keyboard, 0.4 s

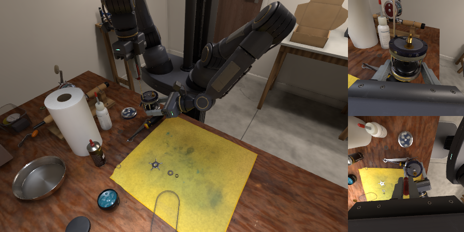R -131 353 591, 8 100 -3, 44 -1 90, 11. L -89 522 606, -90 34 25, 27 0 96, 69. Base. Camera 594, 0 69 73, 100 0 0

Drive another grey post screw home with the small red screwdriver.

R> d2 w2 i4 e51 l2 x11 L> x10
